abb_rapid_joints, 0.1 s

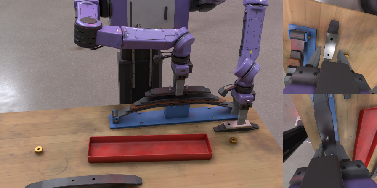R joints 91 11 82 104 -61 -98 36, 374 60 143, 0 0 -100, 100 -6 0, 40. L joints 128 19 8 103 -29 -35 120, 487 275 60, 0 0 -100, 100 -6 0, 54. Torso joints 762. Base. Camera 1518 -311 894, -82 16 -55, 19 98 0
T_ROB_R: MoveAbsJ [91.3,10.8,81.6,103.6,-60.6,-98.2,36.2], vmax, fine, tool0;
T_ROB_R: g_MoveTo 39.8;
T_ROB_L: MoveAbsJ [128.2,18.7,8.4,103.0,-28.8,-35.5,120.0], vmax, fine, tool0;
T_ROB_L: g_MoveTo 53.9;
Set_torso [762.5];
Set_base [0.0,0.0,0.0];

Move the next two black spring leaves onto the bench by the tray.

T_ROB_R: MoveAbsJ [92.9,11.2,82.8,104.4,-58.2,-99.7,37.0], vmax, fine, tool0;
T_ROB_R: g_MoveTo 0.3;
T_ROB_L: MoveAbsJ [128.4,18.7,8.3,103.3,-28.9,-35.3,120.0], vmax, fine, tool0;
Set_torso [764.1];
